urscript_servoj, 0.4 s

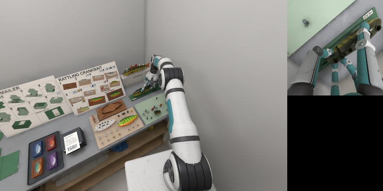R joints 10 67 50 11 70 -29, 750 -73 44, -8 20 -98, 97 25 -3, 24, tips 0 -22 147, 95 -31 143, 11 15 147, -11 15 147, -89 -29 145. Torso joints 699. Base. Camera 20 167 814, 63 -16 -76, -25 -97 0
servoj([0.1725, 1.1690, 0.8711, 0.1974, 1.2208, -0.4987])
rq_move(217)
set_thumb([0.000, -0.022, 0.147])
set_index([0.095, -0.031, 0.143])
set_middle([0.011, 0.015, 0.147])
set_ring([-0.011, 0.015, 0.147])
set_little([-0.089, -0.029, 0.145])
set_torso([0.699])
set_base([0.000, 0.000, 0.0000])

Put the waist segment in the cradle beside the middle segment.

servoj([0.1553, 1.1430, 0.9177, 0.1572, 1.1749, -0.4693])
rq_move(241)
set_thumb([0.000, -0.006, 0.138])
set_index([0.100, -0.033, 0.139])
set_middle([0.011, 0.004, 0.142])
set_ring([-0.010, 0.003, 0.142])
set_base([0.000, 0.000, -0.0002])
